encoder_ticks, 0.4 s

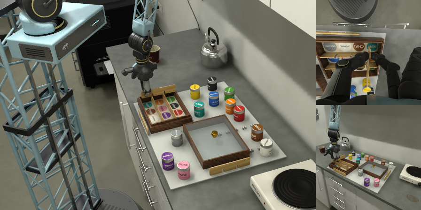R joints -57 69 2 128 -13 -18 -60, 239 357 119, -8 8 -99, -64 76 11, 0, tips 0 -9 175, 30 122 159, 0 13 177, -30 123 159. Torso joints 916. Base. Camera 1079 -1110 1204, -39 72 -57, 91 41 -10
1401,2830,2073,3504,1903,1839,1364,0,0,-9,175,30,122,159,0,13,177,-30,123,159,916,0,0,2048

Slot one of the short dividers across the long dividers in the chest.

1393,2840,2062,3505,1906,1814,1360,0,0,4,169,30,126,156,0,-3,170,-30,125,156,916,0,0,2048
